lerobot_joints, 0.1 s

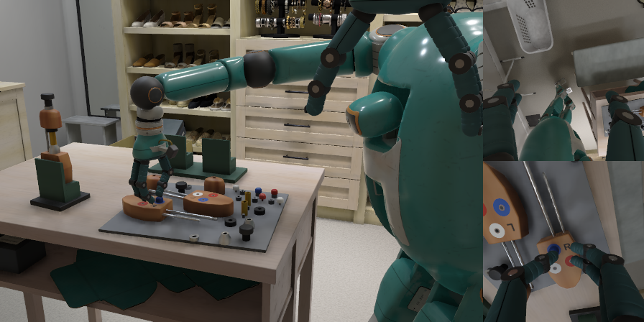R joints 87 31 -70 51 83 -85 -13, 603 -135 70, 0 -1 -100, 65 76 -1, 18, tips 0 -16 143, 12 19 147, -12 19 147. L joints 107 113 -67 111 -62 111 -7, 298 437 381, -1 0 -100, 82 -58 -1, 126, tips 0 75 145, 12 -74 147, -12 -74 147. Torso joints 475. Base. Camera 467 852 466, -6 -95 -31, -100 7 0
{"right_j1.pos": 87.0, "right_j2.pos": 31.3, "right_j3.pos": -70.3, "right_j4.pos": 51.2, "right_j5.pos": 83.2, "right_j6.pos": -84.9, "right_j7.pos": -12.7, "right_grip.pos": 14, "right_thumb_x.pos": 0.0, "right_thumb_y.pos": -16.2, "right_thumb_z.pos": 143.5, "right_index_x.pos": 11.5, "right_index_y.pos": 18.5, "right_index_z.pos": 147.0, "right_middle_x.pos": -11.5, "right_middle_y.pos": 18.7, "right_middle_z.pos": 146.8, "left_j1.pos": 106.8, "left_j2.pos": 112.6, "left_j3.pos": -67.1, "left_j4.pos": 110.8, "left_j5.pos": -62.2, "left_j6.pos": 111.4, "left_j7.pos": -7.2, "left_grip.pos": 100, "left_thumb_x.pos": 0.0, "left_thumb_y.pos": 75.1, "left_thumb_z.pos": 145.4, "left_index_x.pos": 11.5, "left_index_y.pos": -74.0, "left_index_z.pos": 146.6, "left_middle_x.pos": -11.5, "left_middle_y.pos": -74.0, "left_middle_z.pos": 146.5, "t1.pos": 474.5, "forward.pos": 0.0, "left.pos": 0.0, "turn_left.pos": 0.0}

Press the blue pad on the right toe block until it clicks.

{"right_j1.pos": 86.0, "right_j2.pos": 31.1, "right_j3.pos": -70.3, "right_j4.pos": 50.7, "right_j5.pos": 82.9, "right_j6.pos": -83.4, "right_j7.pos": -13.2, "right_grip.pos": 21, "right_thumb_x.pos": 0.0, "right_thumb_y.pos": -25.2, "right_thumb_z.pos": 148.5, "right_index_x.pos": 11.5, "right_index_y.pos": 18.7, "right_index_z.pos": 147.0, "right_middle_x.pos": -11.5, "right_middle_y.pos": 19.0, "right_middle_z.pos": 146.8, "left_j1.pos": 107.2, "left_j2.pos": 112.4, "left_j3.pos": -66.7, "left_j4.pos": 110.5, "left_j5.pos": -62.2, "left_j6.pos": 111.8, "left_j7.pos": -7.0, "left_grip.pos": 100, "left_thumb_x.pos": 0.0, "left_thumb_y.pos": 75.1, "left_thumb_z.pos": 145.4, "left_index_x.pos": 11.5, "left_index_y.pos": -74.0, "left_index_z.pos": 146.6, "left_middle_x.pos": -11.5, "left_middle_y.pos": -74.0, "left_middle_z.pos": 146.6, "t1.pos": 473.3, "forward.pos": 0.0, "left.pos": 0.0, "turn_left.pos": 0.0}
